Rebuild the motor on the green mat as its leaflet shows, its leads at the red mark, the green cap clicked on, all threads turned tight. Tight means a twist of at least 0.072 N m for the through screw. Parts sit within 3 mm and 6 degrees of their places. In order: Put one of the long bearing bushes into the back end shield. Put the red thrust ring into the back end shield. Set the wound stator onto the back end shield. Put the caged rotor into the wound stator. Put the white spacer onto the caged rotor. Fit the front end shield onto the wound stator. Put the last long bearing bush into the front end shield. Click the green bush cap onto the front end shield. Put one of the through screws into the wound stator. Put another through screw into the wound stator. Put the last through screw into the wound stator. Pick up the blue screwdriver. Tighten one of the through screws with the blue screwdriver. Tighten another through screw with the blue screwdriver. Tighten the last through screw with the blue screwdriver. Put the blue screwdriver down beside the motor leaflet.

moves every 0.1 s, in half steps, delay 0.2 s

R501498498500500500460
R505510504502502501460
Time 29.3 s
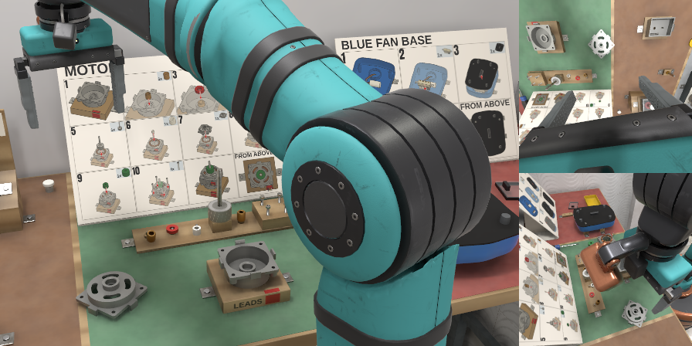C529 R438592452500600500412500453110

R512530511505502504460
R519560524511506505460
R528590536516508509464
R534610545520510510500
R539622551522512511500
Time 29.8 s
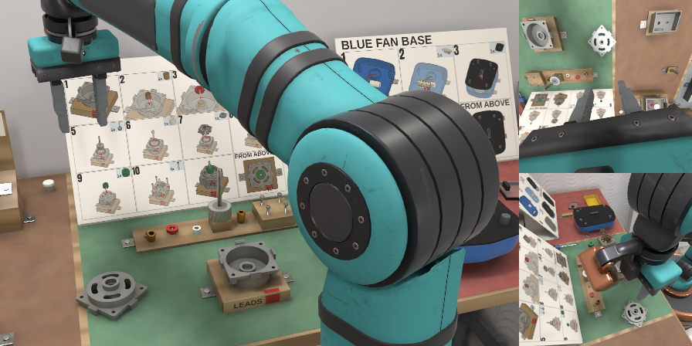C529 R440600455498600504411500455028

R540626554523512509500
R540626554523512509500
R538626553523512509500
R539626551523512509500
R541624552524512508500
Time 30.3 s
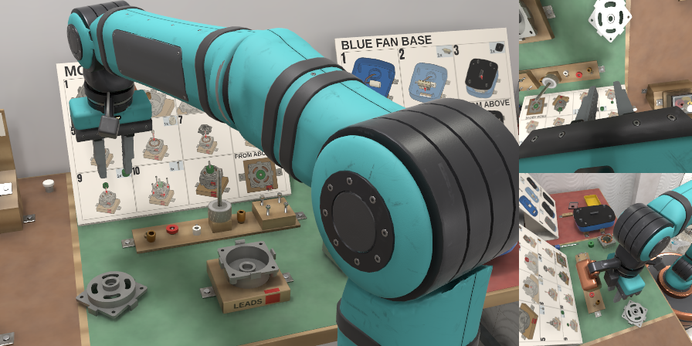C529 R448626466492598519407500462028

R539622551524512508500
R534606545522510507500
R527584535518508506500
R519552521
R512526511
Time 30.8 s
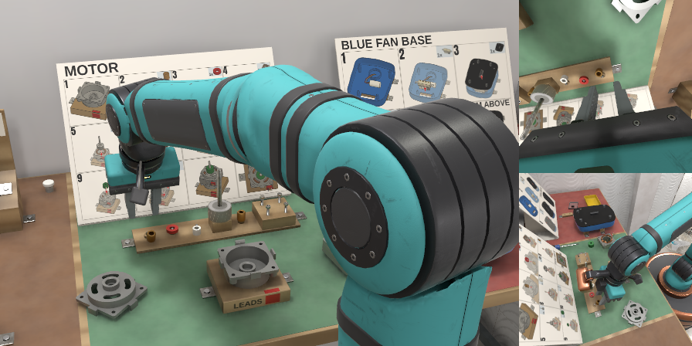C529 R455650476489593534405500469028

hold
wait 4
R501496498
R501494498
hold
hold
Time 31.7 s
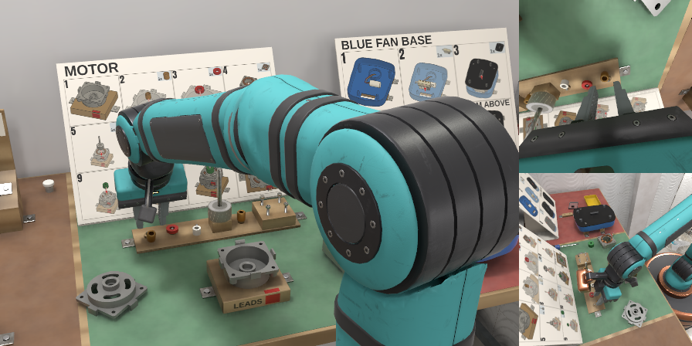C529 R456653477489592536405500470028

hold
R500500497503500502500
R500504497511500508500
R500510497521500515500
R501518498526500519500
R500522500523500519500
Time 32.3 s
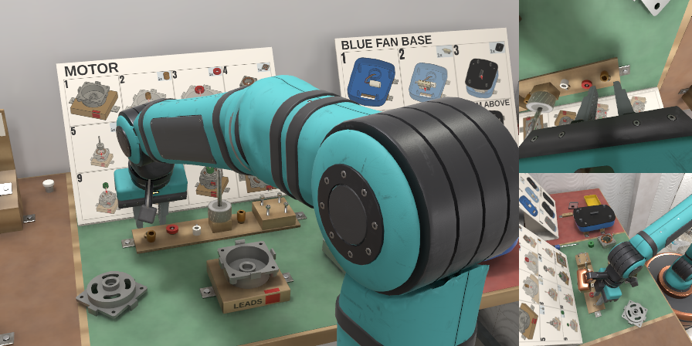C529 R456653477487591539405499470028

R500522500517500515500
R500516500
hold
hold
hold
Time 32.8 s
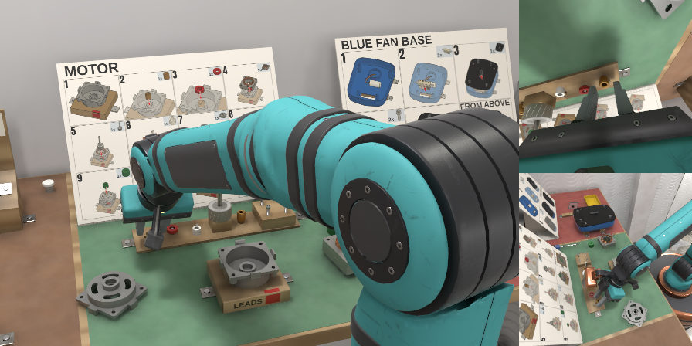C529 R456657477478584550405493470028

R501498498500500500472
hold
hold
hold
R501494498
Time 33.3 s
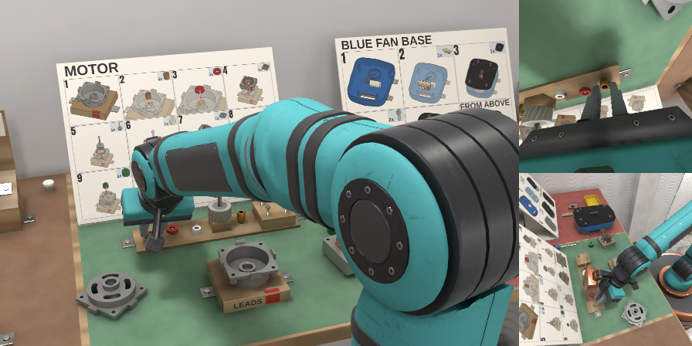C529 R456658477478583550405493470015

R501482498
R502466497
R512448491497500498500
R527438480494500495500
R554438463489500492500
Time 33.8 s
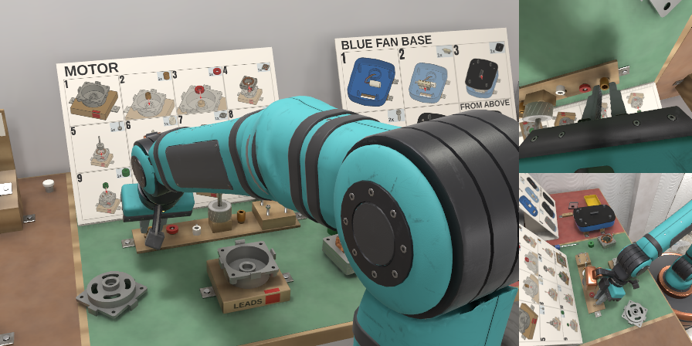C529 R456654477478584550405493470015

R581442448485500489500
R600452435483500490500
R607458429483500490500
R604470430484500491500
R596480437485500489500
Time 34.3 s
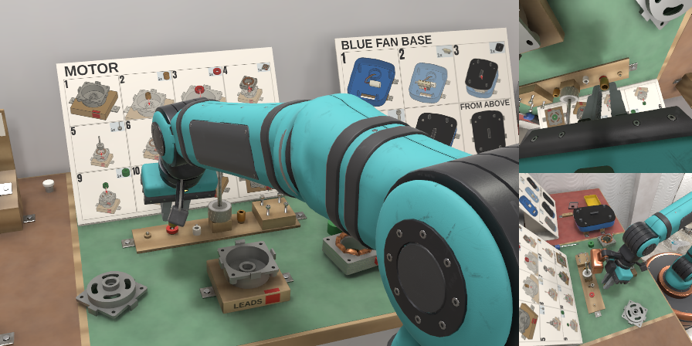C529 R472643467483589542405496470015

R582490446487500491500
R570500455489500492500
R572516453489500492500
R577526450488500493500
R570532452488502493500
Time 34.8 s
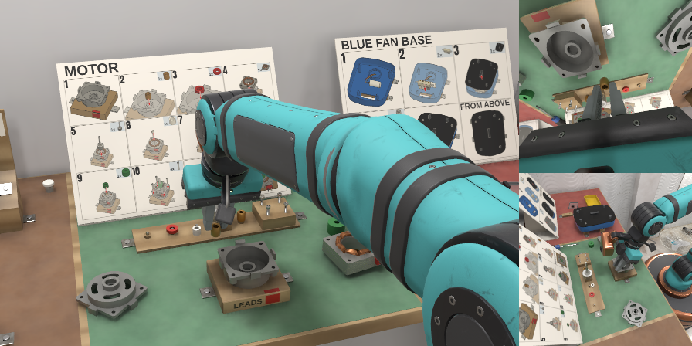C529 R488641456488593534405498470015

R554532463
R531522478494500495500
hold
hold
hold
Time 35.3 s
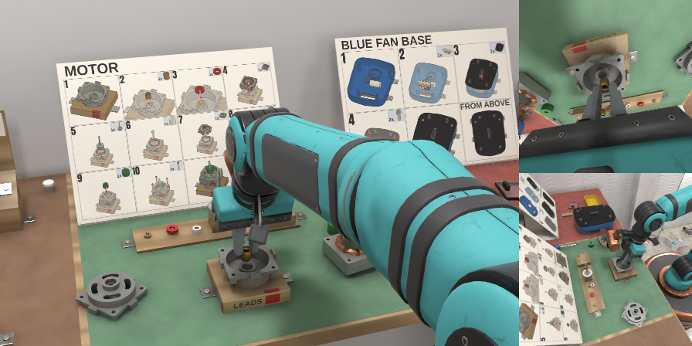C529 R498647449491596528404500471015

hold
R503510500
R502522501
R502532501
R500530500
R501520498
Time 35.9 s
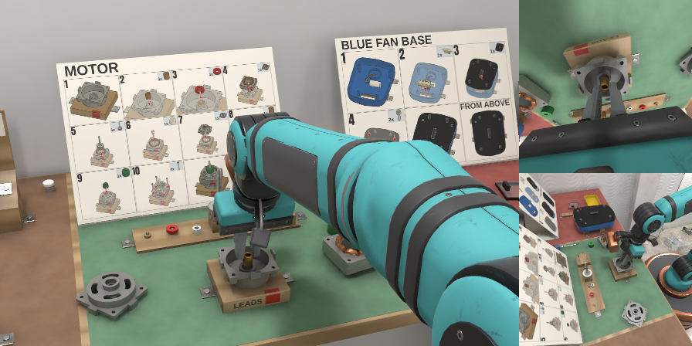C529 R499650450491596528404500470015

R501510498503500500500
R501502498
hold
hold
R501502498498500499510
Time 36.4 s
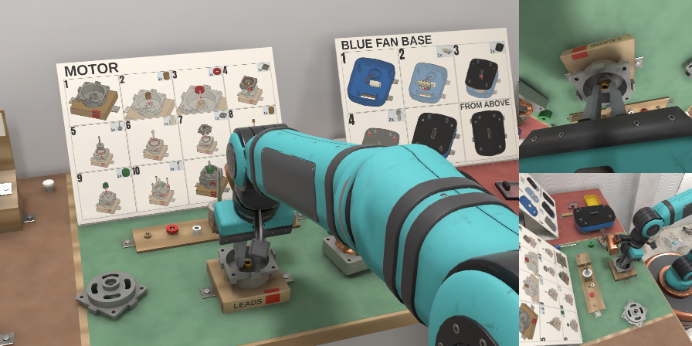C529 R499653450491595529404500470014

R501502498498500499509
R501500498
hold
R500494497
R500480497502500501500
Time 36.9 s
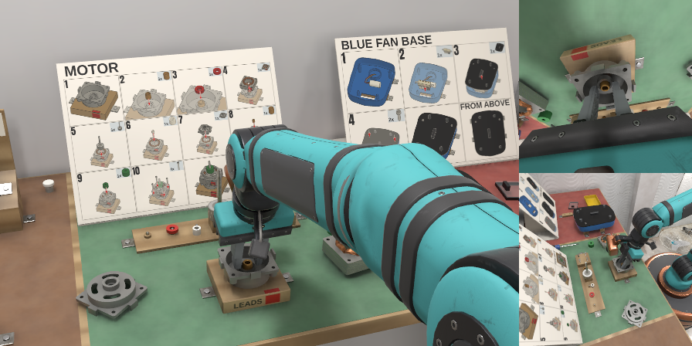C529 R499653450492596528404501470024

R497464500
R486450512503500502500
R471450529503500502510
R454466546504500501500
R443486557504500501500
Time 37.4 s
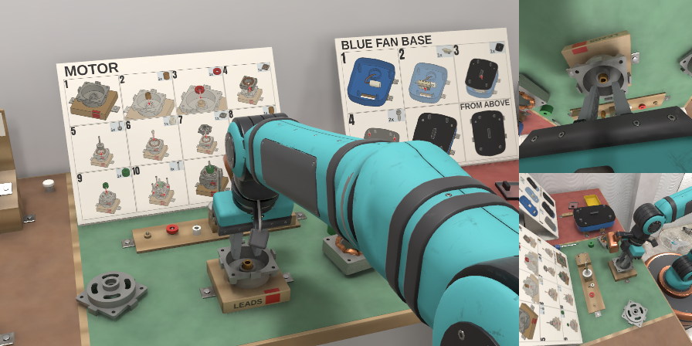C529 R497647451491595529404500470033

R429506569506500502500
R419522580506500502500
R410530588508500503500
R408534591508500503500
R409534590508500503500
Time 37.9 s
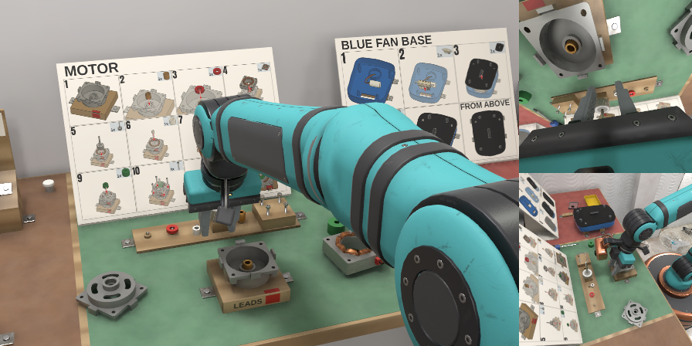C529 R483648466490594533404501471034

R414532583508500503500
R429526569508500503500
R448520551
R470510530
hold
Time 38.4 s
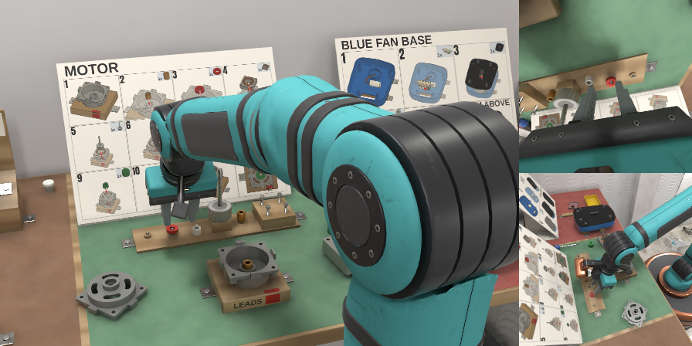C529 R466654482489592537404500471034

hold
hold
hold
R500514500
R500530500
R500534500
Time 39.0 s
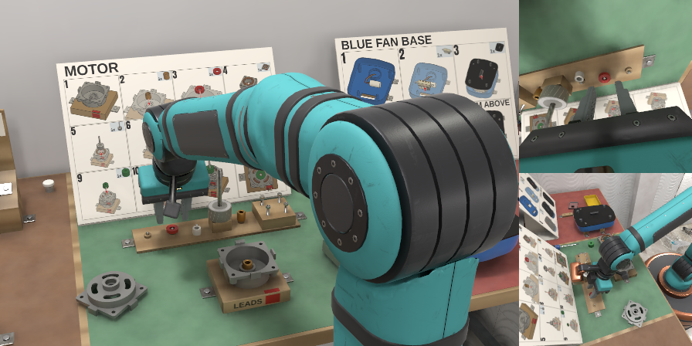C529 R465655484489592537404500471034

R498526499
hold
hold
R501500498
R501498498500500500466
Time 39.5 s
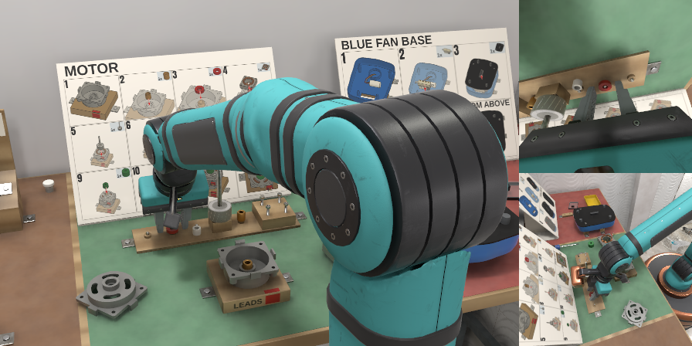C529 R464661484489592537404500471034

hold
hold
hold
R501494498
R501480498
R504464495
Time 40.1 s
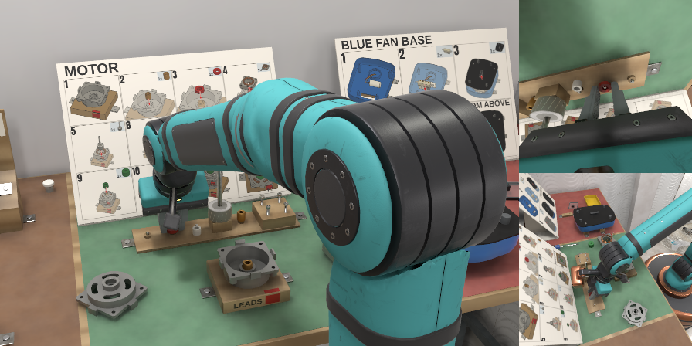C529 R464661484489592537404500471021

R519444481
R534434463
R557436443
R572446426
R583460417
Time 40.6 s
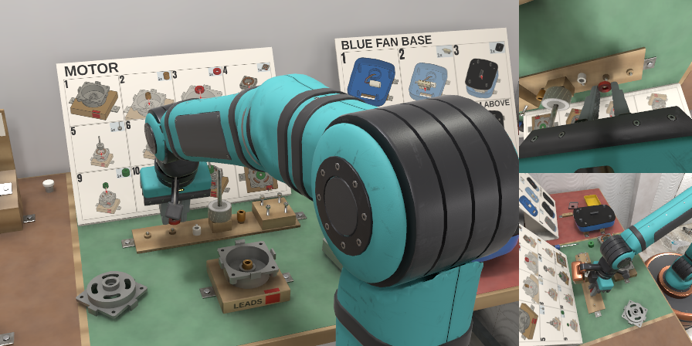C529 R467652481489592537404500471021

R587468412
R588478411
R586486410
R584498413
R580510418
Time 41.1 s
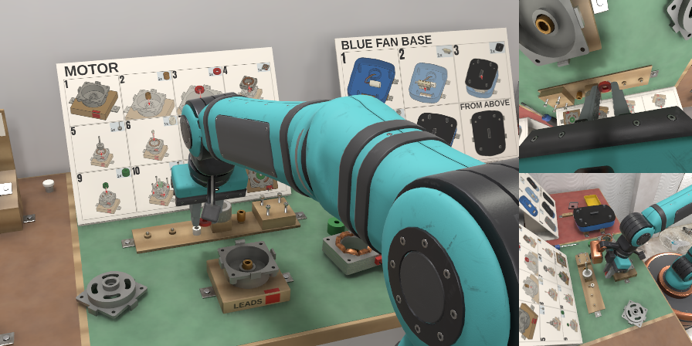C529 R484645464488592538404500471021

R567516433
R548516451
R527510470
R512504487
hold
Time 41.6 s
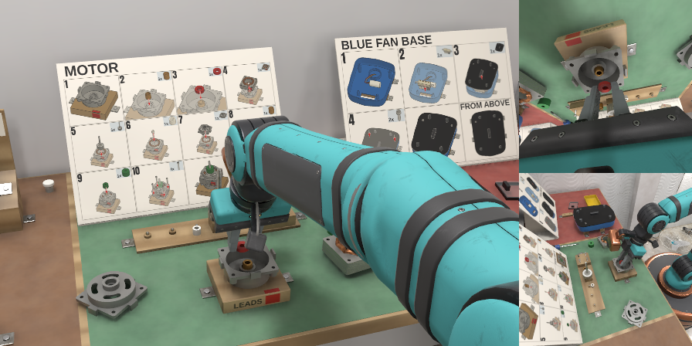C529 R498647450488592538404500471021

hold
hold
R501508498
R501516498
R501524498
R501522498
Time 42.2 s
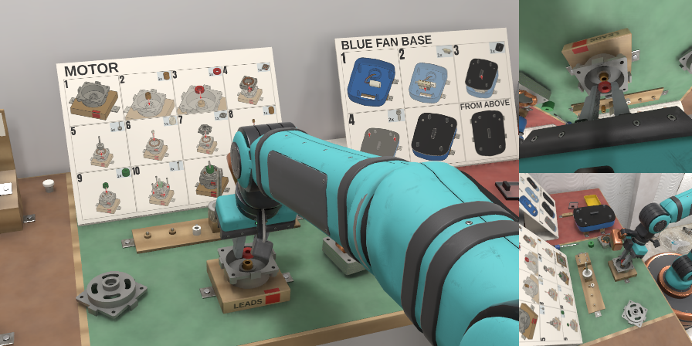C529 R499649449489592537404500471021

hold
hold
hold
R501500498500500500510
R501500498500500500509
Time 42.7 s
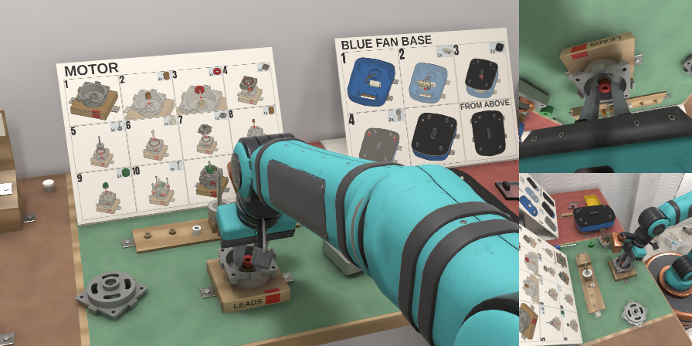C529 R499651449489592537404500471021

hold
hold
R500496497
R500482497
R502464501
R505444516500498500500
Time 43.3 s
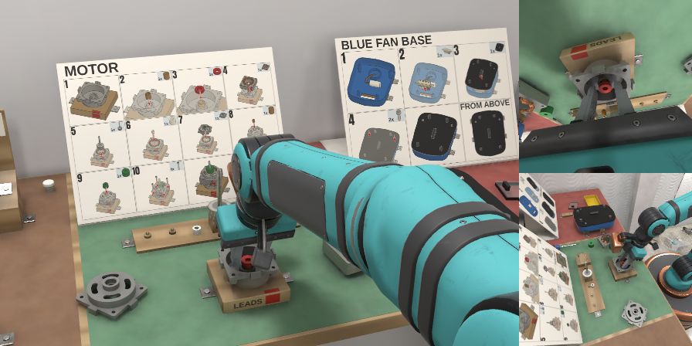C529 R499651449489592537404500471030

R513434537500494500540
R526438566497492500540
R539448588497492500540
R559462595497492500540
R574472589498492499524
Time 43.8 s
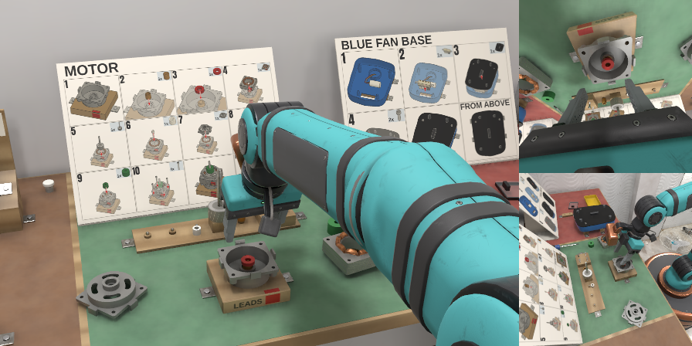C529 R502640458487592536406500467084

R580482566
R580490546501494498500
R584504527501494498500
R594516517500494497500
R603536501498494499500
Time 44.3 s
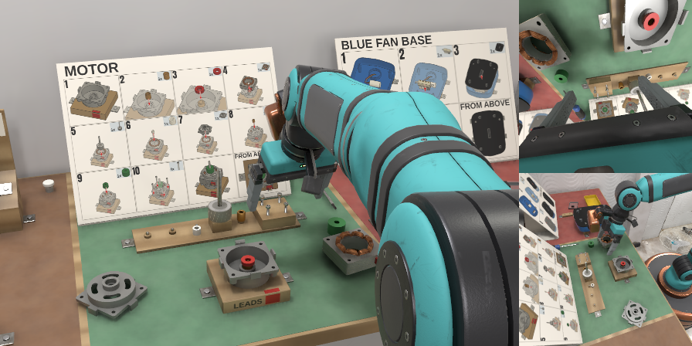C529 R517637472486593534407500462108

R605552485498494499500
R599564471498492499500
R589566464500492497500
R572558466
R552544474498496499500
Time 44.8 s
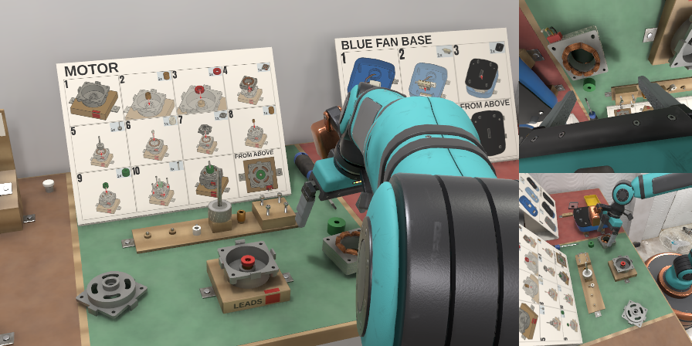C529 R538647470484593533409499458108

R532524484498498499500
R514510491
hold
hold
hold
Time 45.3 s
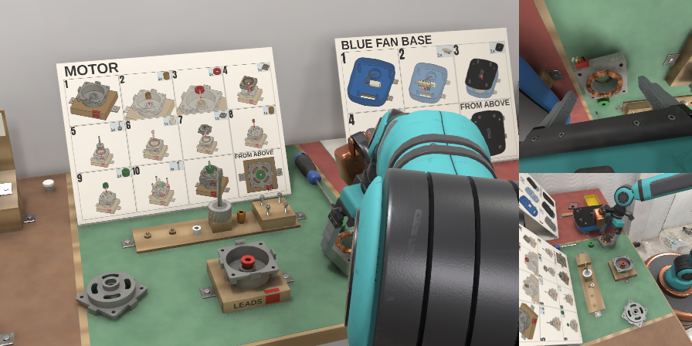C529 R545653466484594532410500456108

R500508500
R502520501
R502530501
R500530500
R498522499
R498514499
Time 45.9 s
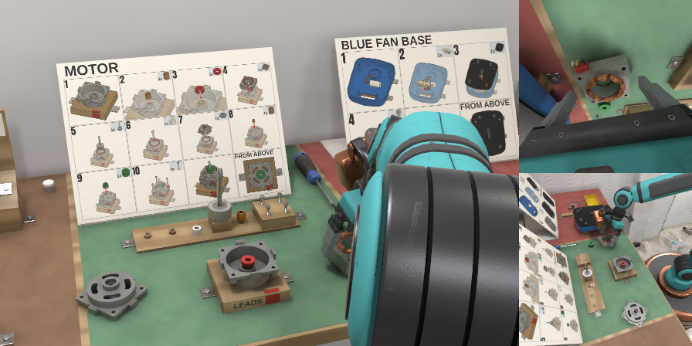C529 R545657467484594532410500456108

hold
R501500498
hold
R500498497501500498460
R500498497500500500460
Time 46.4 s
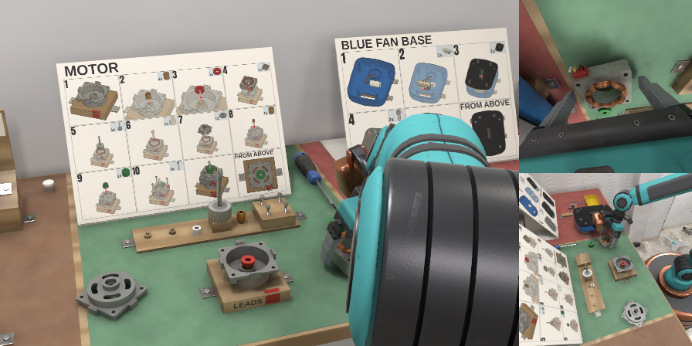C529 R545659467484594531410500456108

R498498499500500500460
R501496498500500500460
R501496498500500500490
R501496498500500500490
R500488497500500500490
R498474499
R486456492500502500500
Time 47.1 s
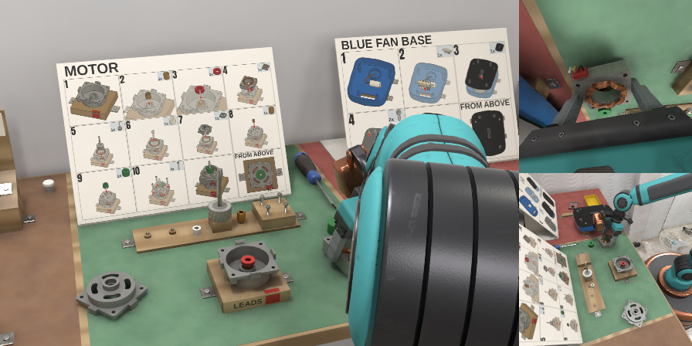C529 R545659467485594531410500456080

R465440484500506500500
R438430469502508501500
R414434462503510500500
R399440455502510501500
R391448452500510500500
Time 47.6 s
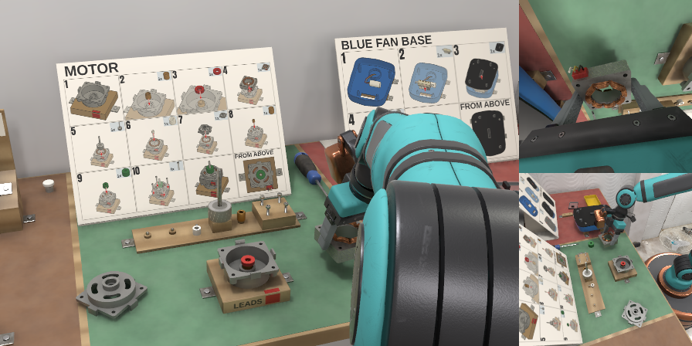C529 R537649464486594532409500459080

R388454453500510500500
R387458451502510501500
R387468451502510501500
R390482451500508503500
R403494456500508503500
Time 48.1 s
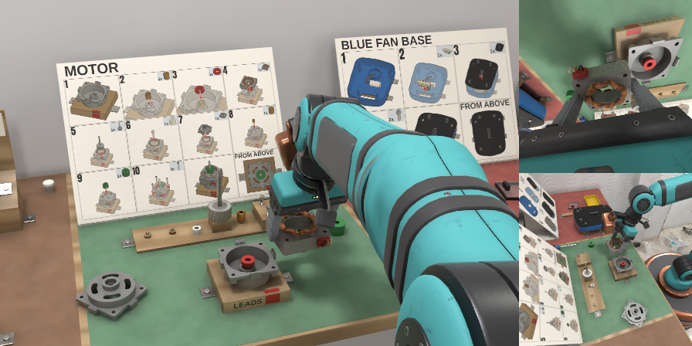C529 R514641455489594533406501467080

R423502466
R452504477
R475500487500502500500
hold
hold
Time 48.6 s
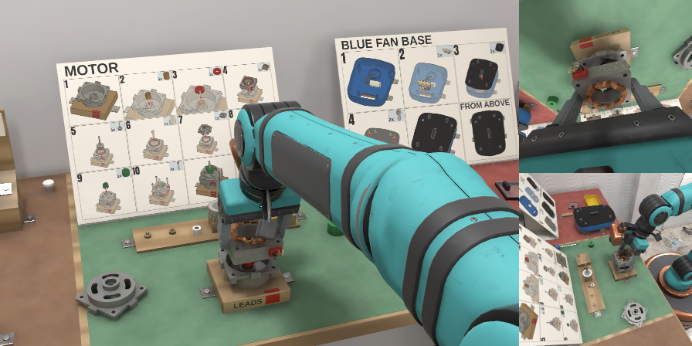C529 R500642448490594534405500470080

hold
hold
R501508498
R500522497502500501500
R500530497
R500528497
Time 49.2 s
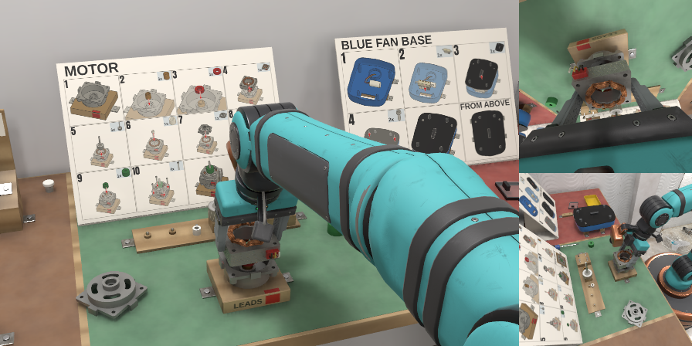C529 R499643448490594534404500471080

hold
R501504498
hold
hold
R501500498500500500518
hold
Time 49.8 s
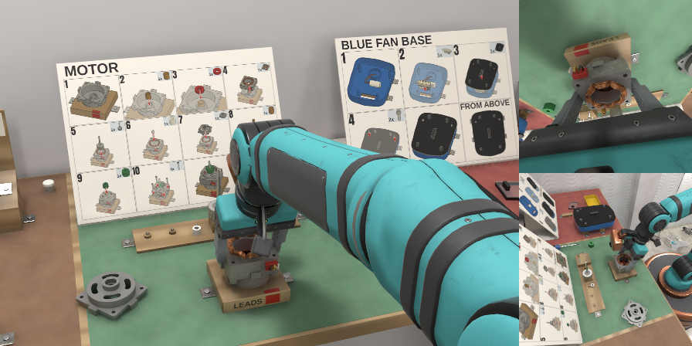C529 R499648448490593534404500471080

hold
hold
R501488498
R501468498
R498446506
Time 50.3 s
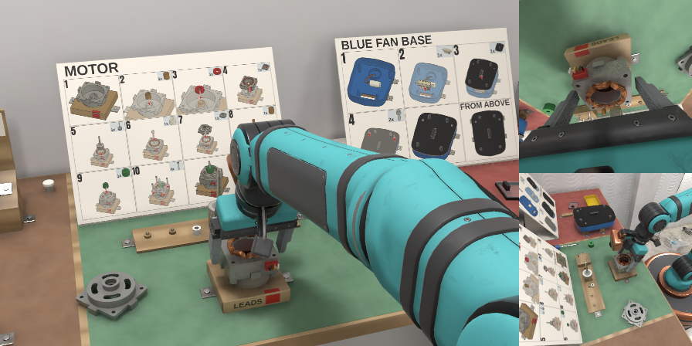C529 R499648448490593534404500471098

R493430520
R484432548502500501460
R473444584502500501460
R463458614502500501460
R458468631503500500460
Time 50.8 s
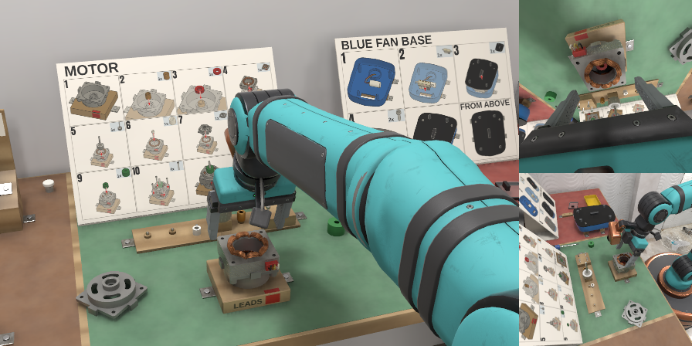C529 R497636454489593535404500471075

R456472634504500501469
R457472632
R461474618
R469478596503500502500
R479486562
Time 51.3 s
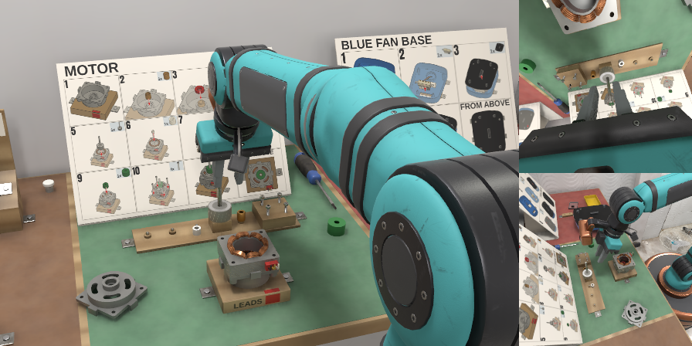C529 R488630481489593536404500471026

R489490532
hold
hold
hold
R501516498
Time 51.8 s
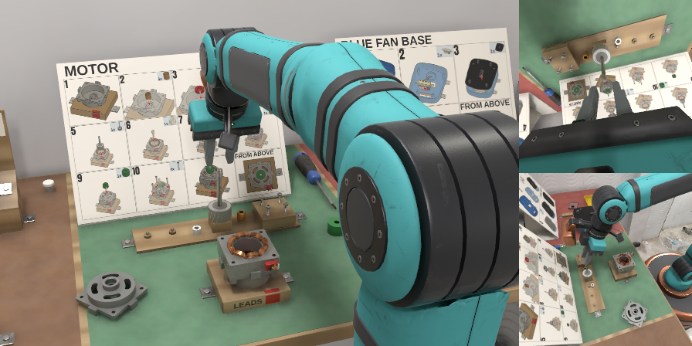C529 R486628490488592537404500471026

R500532500
R500550500
R500552500
R500542497
R500528497
hold
